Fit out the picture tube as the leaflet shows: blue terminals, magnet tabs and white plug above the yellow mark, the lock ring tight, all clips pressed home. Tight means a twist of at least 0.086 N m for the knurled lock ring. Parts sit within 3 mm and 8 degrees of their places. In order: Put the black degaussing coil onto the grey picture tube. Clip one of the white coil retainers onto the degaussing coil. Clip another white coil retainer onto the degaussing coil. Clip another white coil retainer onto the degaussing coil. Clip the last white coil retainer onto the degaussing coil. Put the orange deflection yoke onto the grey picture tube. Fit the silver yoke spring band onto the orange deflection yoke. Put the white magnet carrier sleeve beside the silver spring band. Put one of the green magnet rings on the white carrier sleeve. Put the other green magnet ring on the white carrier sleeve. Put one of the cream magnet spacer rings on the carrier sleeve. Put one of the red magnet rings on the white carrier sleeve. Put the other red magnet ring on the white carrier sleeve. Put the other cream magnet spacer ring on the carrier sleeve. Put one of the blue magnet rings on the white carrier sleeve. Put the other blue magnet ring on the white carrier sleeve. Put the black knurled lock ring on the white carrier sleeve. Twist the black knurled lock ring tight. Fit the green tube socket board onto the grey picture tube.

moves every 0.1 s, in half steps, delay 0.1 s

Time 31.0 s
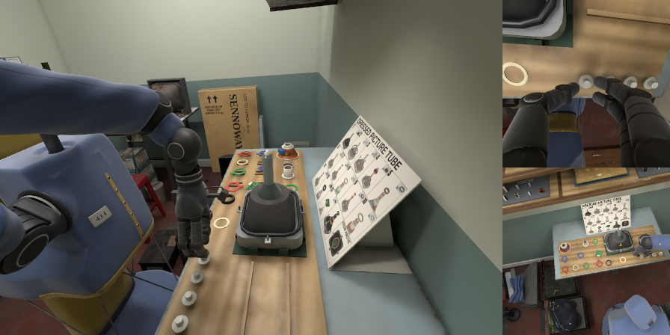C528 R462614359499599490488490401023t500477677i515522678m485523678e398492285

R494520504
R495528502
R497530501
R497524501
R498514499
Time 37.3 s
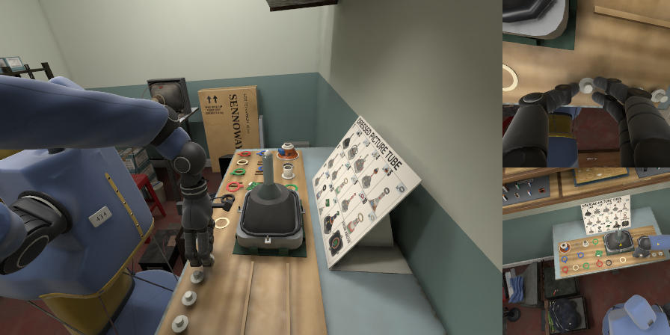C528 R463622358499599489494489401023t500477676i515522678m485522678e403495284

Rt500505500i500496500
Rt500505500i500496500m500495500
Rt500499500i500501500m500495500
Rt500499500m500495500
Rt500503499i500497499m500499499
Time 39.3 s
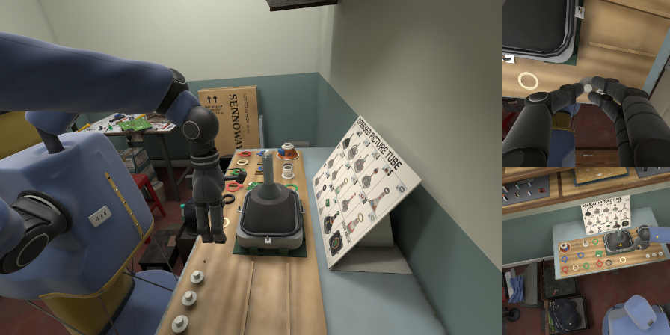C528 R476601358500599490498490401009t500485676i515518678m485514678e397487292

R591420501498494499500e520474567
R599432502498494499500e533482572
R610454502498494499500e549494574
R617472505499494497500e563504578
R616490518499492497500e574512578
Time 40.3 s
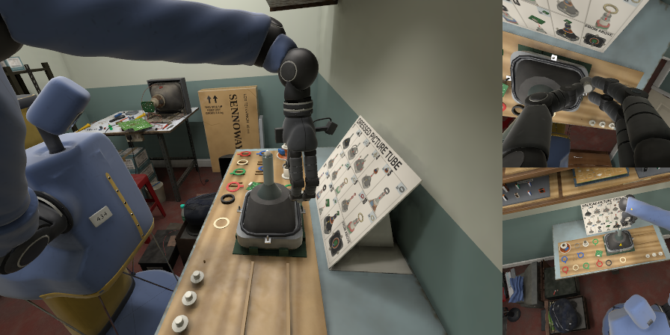C528 R526582368500600490510490401009t500485676i515518678m485514678e422486331

R509540593499494497500
R506548570
R504544538
R500534515
R498516504t500506497m500494498
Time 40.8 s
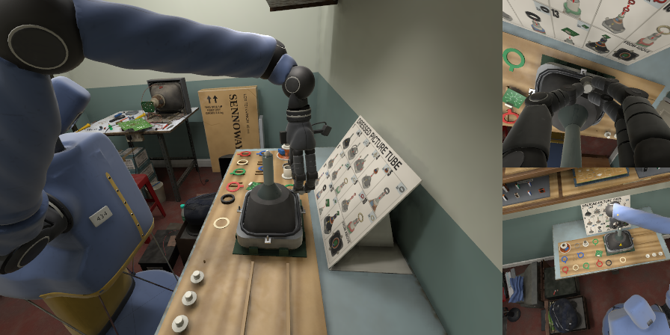C528 R530593388501599489514489402009t500485676i515518678m485514678e431491341

R497504503t500504499i500494498m500496499
hold
hold
Rt500505498
hold
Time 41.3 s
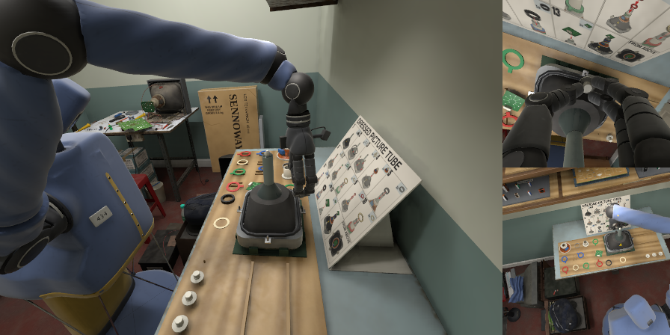C528 R530596388502599490514489401009t500485676i515518678m485514678e432492339

hold
R502510501
R504522502502498501500
R506532500
R504534500
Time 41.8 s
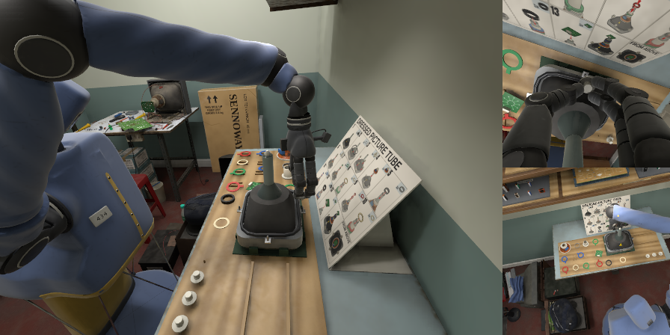C528 R530598388501599490514490402009t500485676i515518678m485514678e433493338

R501528503
R498520504
R499518502
R499520502
R499518502
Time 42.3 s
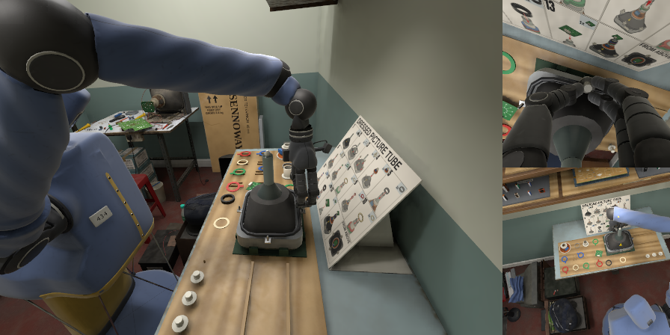C528 R531606388501600490514490402009t500485676i515518678m485514678e437497336

R497512501
R499506502
hold
Rt500506498i500492497m500494498
Rt500507497m500493497
hold
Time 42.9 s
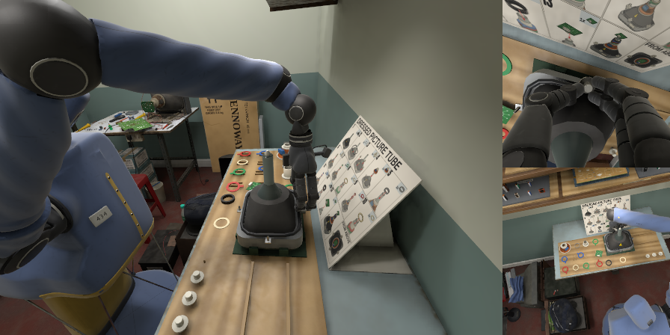C528 R531608388501600491514490402008t500486675i515518678m485514678e438498335

R499498502
R499492502
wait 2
Rt500505498i500493497m500495498
R499496502t500499500i500497499m500500499
Rt500493501i500502499m500505500
Rt500492501i500503499m500507500
Rt500492501i500504500
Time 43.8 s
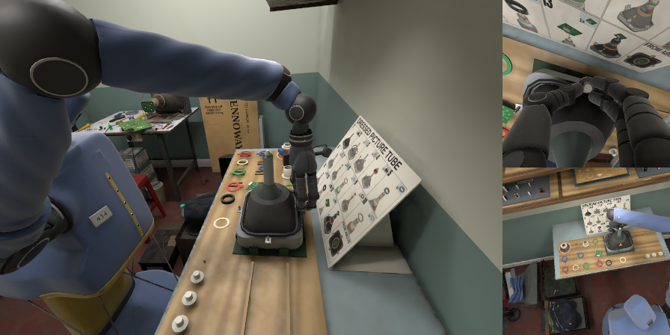C528 R531608388501600491514490402013t500482676i515519678m485517678e437498335

R497498501t500496501
hold
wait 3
R497500501
hold
hold
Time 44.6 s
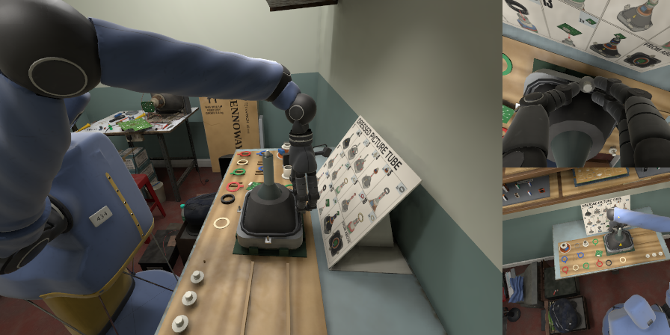C528 R531608388501600491514491401022t500477677i515522678m485521678e437498335

R497482501t500498500m500501500
R497462501
R497442497500504500500t500499500
R496436490500508500500t500501500
R493446469500520500500t500501500
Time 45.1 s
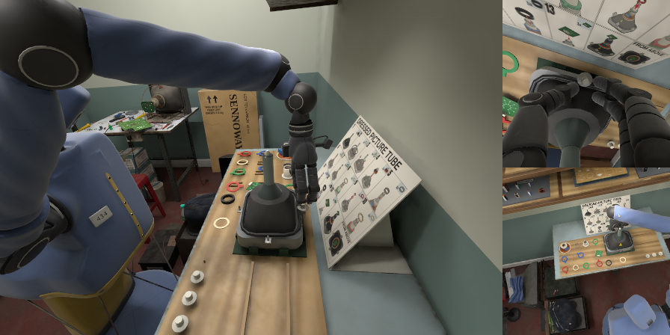C528 R531600387501600491512491401024t500476677i515522678m485522678e435495336

R488460445503532499500
R477480424503546499500
R462492413502558501500e479506420
R436498424502566501500e460494419
R410500439502568501500e442486415
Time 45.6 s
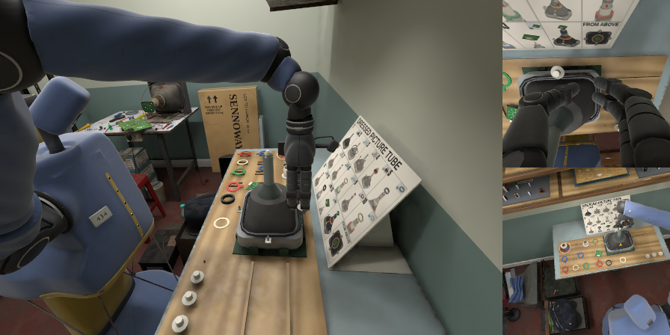C528 R525593369499600493474493404023t500476677i515522678m485522678e429493324

R392504451500568500500e442498405
R388514456501568503500e452514396
R389524459500568504500e444508410
R389532461500568504500e441508417
R388534462500568504500e445520413
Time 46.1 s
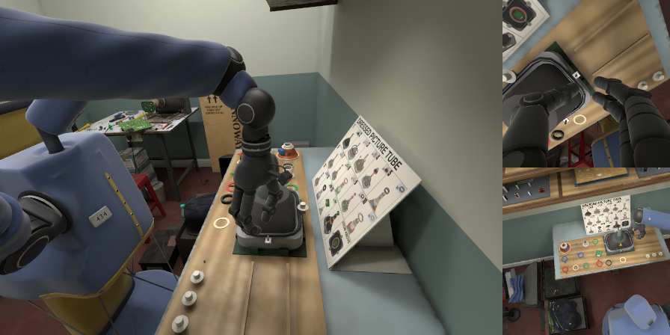C528 R497597357496600496422494437023t500476677i515522678m485522678e412492298

R390536461500568506500e453536405
R393538460500568506500e454542407
R397540462498564506500
R412538468498554506500
R432536476498542506500
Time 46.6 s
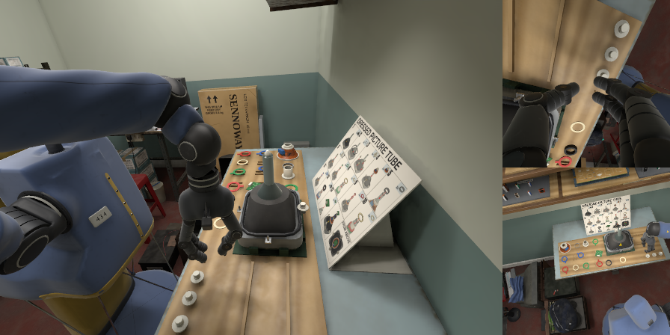C528 R469608346492600500401492492023t500476677i515522678m485522678e397500274

R460530488498526504500
R482522497498512504500
R493510501
hold
hold
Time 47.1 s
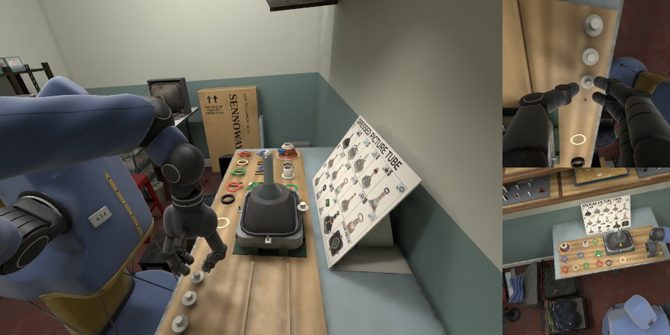C528 R462614344490599500401490509023t500476677i515522678m485522678e394506266

R499498502
hold
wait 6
R498508506e502504496
R497520507e506510492
R495528507e511516489
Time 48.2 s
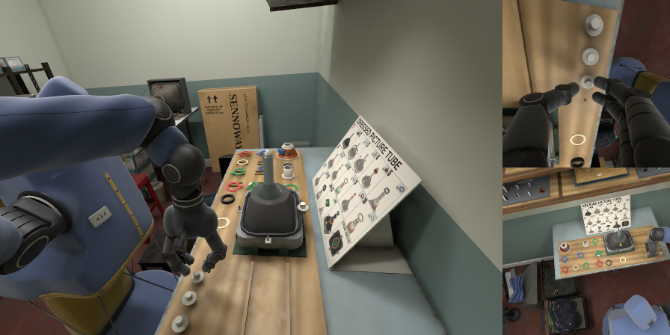C528 R462615344490599501401490509023t500476677i515522678m485522678e394506266

R494528504e510518487
R494522504e506514490
R497514503e503510493
Re502506494
R499500502
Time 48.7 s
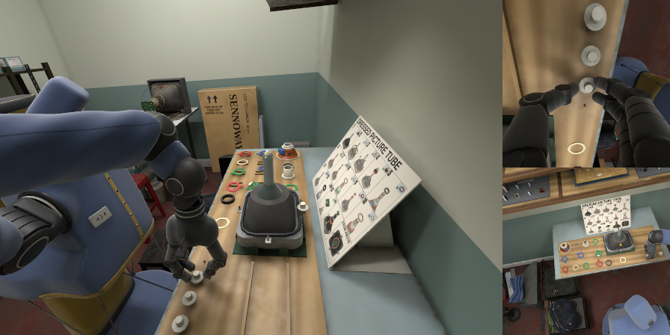C528 R461621345490599501401490509023t500476677i515522678m485522678e397509265

hold
hold
Rt500504500i500496500m500496500
Rt500505500i500495500m500495500
R497498501t500505500i500495500
Rt500505500i500495500m500495500
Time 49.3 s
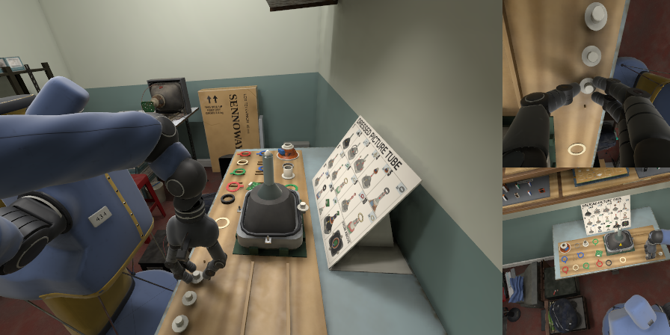C528 R461622345490599501401490509017t500479677i515519678m485519678e397509265

Rt500499500i500500499m500495500
Rt500501499i500498499m500499500
Rt500505498i500496498m500498498
Rt500509497i500494498m500496498
hold
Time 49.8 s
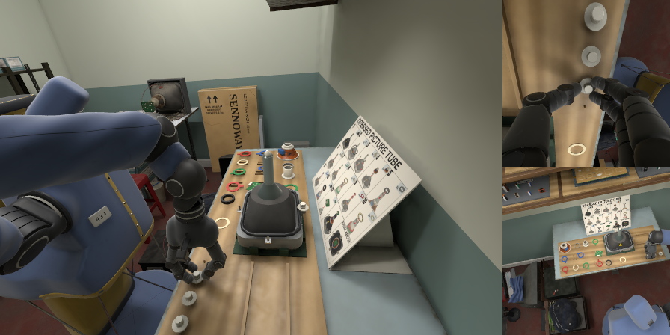C528 R461622344490599501401490509014t500481677i515518678m485516678e397509265

Ri500494498m500496499
Rt500505498
Rt500506498i500493498m500495498
Ri500492498
Rt500507498m500494498
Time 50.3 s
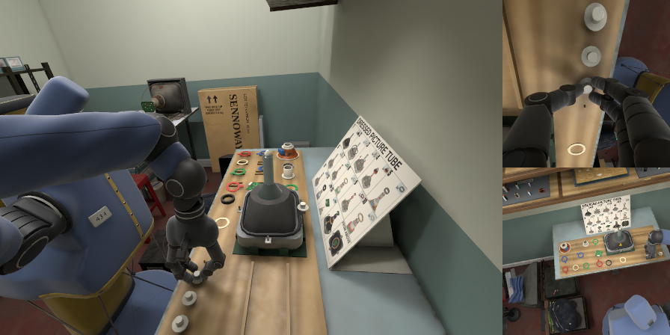C528 R461622344490599501401490509009t500485675i515518678m485516678e397509265

Rt500507497i500492497
R498496504
R501482503
R507464505
R525442513
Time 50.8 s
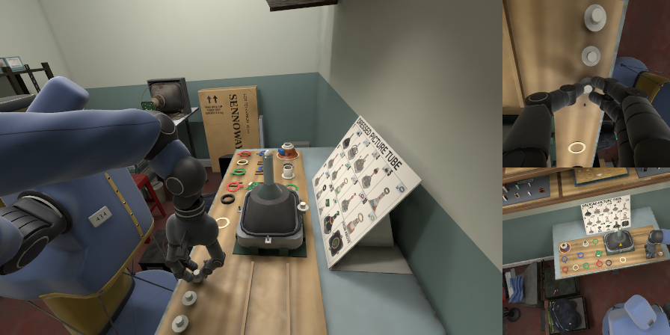C528 R461620344489599501401489509009t500485675i515518678m485516678e397509265

R545430521500502500500e506466537
R568428530e523462555
R582434538500502500500e538464565
R595444543500502500500e552470573
R601454544e556472584
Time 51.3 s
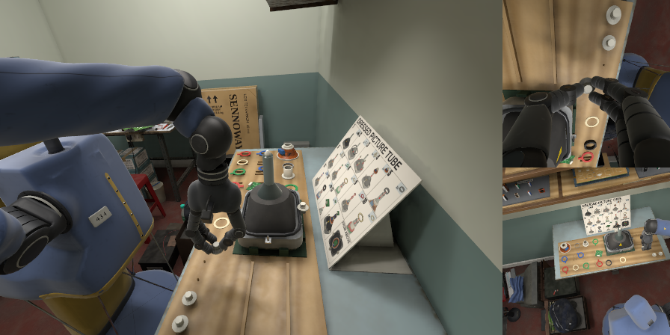C528 R477603351489599501401489510009t500485675i515518678m485516678e401500277

R603462545501502498500e548462600
R596466544e543466600
R582472538499502497500
R564484529
R539496516
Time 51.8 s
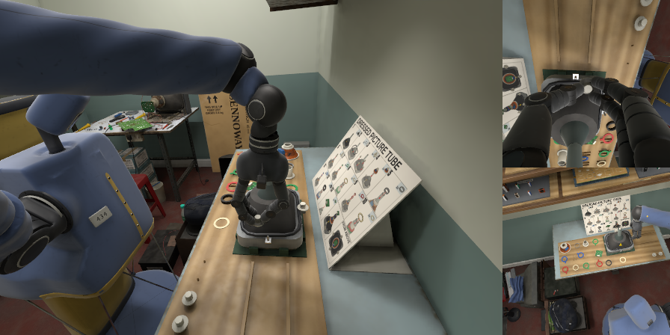C528 R502595361489599501401489512009t500485675i515518678m485516678e414492301

R518506508
hold
hold
hold
R498498504
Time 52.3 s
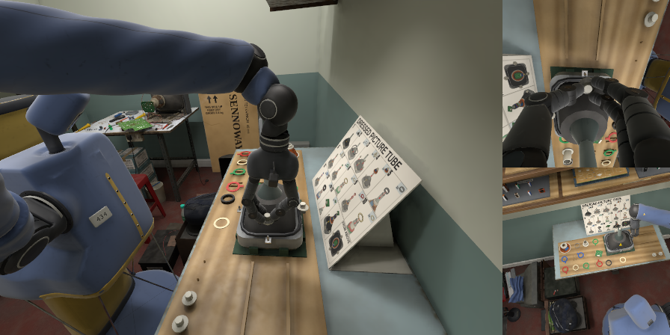C528 R506595362489599501401489512009t500485675i515518678m485516678e418493305

hold
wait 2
R498510499
R498522495498502499500
R497532492
R496532494498500499500
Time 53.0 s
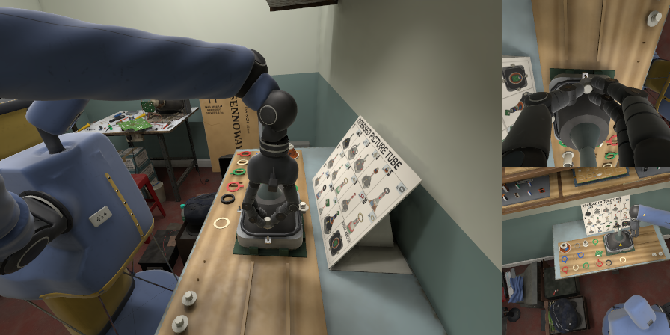C528 R506599362490599501401490513009t500485675i515518678m485516678e419494304

R497528497
R497522501
R499520502
R499520502e512508498
R499516502
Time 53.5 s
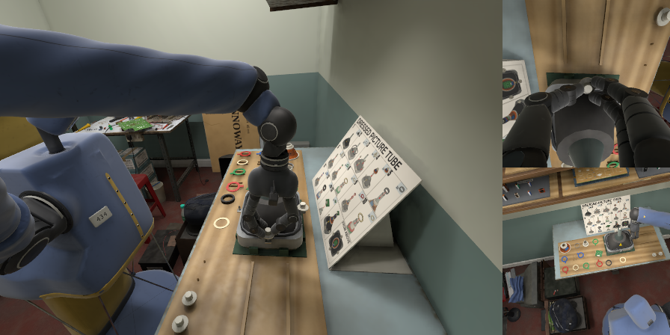C528 R506606361490599500401490512009t500485675i515518678m485516678e421498301

R498512504500500500500
hold
R499504502
hold
hold
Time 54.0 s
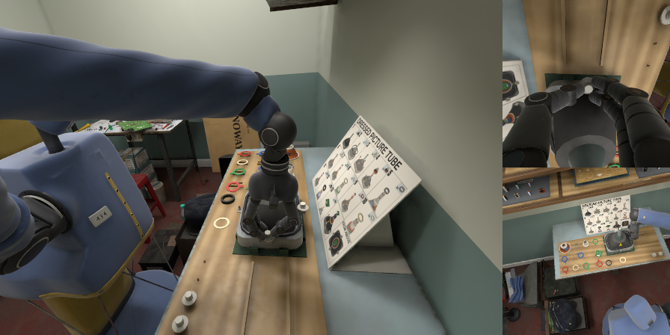C528 R506608361490599500401490512008t500486674i515518678m485516678e422498301

R499498502
R499494502
R497492501
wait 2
R499494502
hold
Rt500502499i500494498m500497498
R499496502t500496501i500500499m500502499
Rt500492502i500503500m500505500
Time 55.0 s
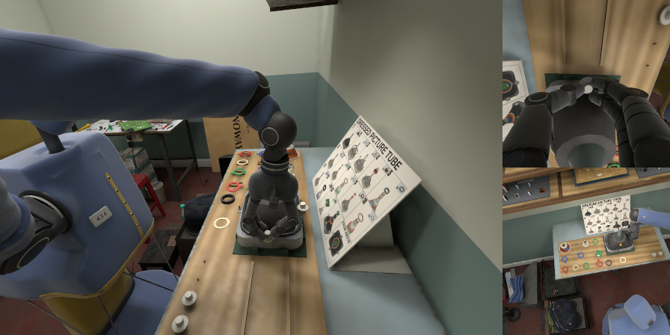C528 R506608361490599500401490512009t500486675i515518678m485516678e422498301

Rt500491502i500504500m500506501
hold
Rt500498500m500502500
R497496503t500499500m500501500
R497482503
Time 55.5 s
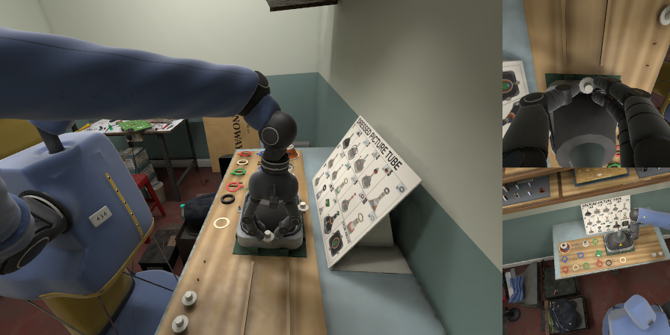C528 R506608361490599500401490512022t500477677i515522678m485522678e422498301

R496466500
R487462495
R472468484
R450484469
R431496457500502500500e450500443
